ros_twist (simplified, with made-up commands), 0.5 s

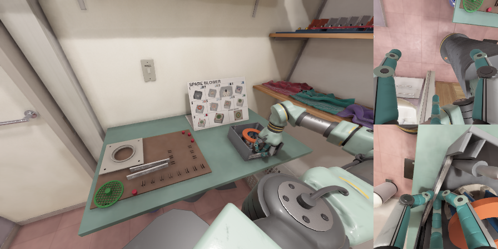R 151 -636 35, -1 4 -100, 77 -63 -3, 1, tips 0 -11 146, 7 4 146, -3 6 143. L 319 265 347, 0 0 -100, 22 -98 0, 142, tips 0 82 147, 71 -41 147, -71 -41 147. Base. Head -42 36. Camera 87 -59 528, 60 -54 -59, -67 -74 0

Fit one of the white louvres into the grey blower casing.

right_twist: {linear: {x: 0.000, y: 0.001, z: 0.056}, angular: {x: 0.00, y: 0.00, z: 0.03}}
right_gripper: {position: 0.018}
right_thumb: {thumb_x: 0.001, thumb_y: -0.035, thumb_z: 0.010}
right_index: {index_x: 0.033, index_y: 0.025, index_z: 0.010}
right_middle: {middle_x: -0.034, middle_y: 0.019, middle_z: 0.014}
left_twist: {linear: {x: 0.000, y: -0.001, z: 0.000}, angular: {x: 0.00, y: 0.00, z: 0.00}}
left_gripper: {position: 0.142}
left_thumb: {thumb_x: 0.000, thumb_y: 0.000, thumb_z: 0.000}
left_index: {index_x: 0.000, index_y: 0.000, index_z: 0.000}
left_middle: {middle_x: 0.000, middle_y: 0.000, middle_z: 0.000}
cmd_vel: {linear: {x: 0.000, y: 0.000}, angular: {z: 0.000}}
head: {pan: 0.00, tilt: 0.00}
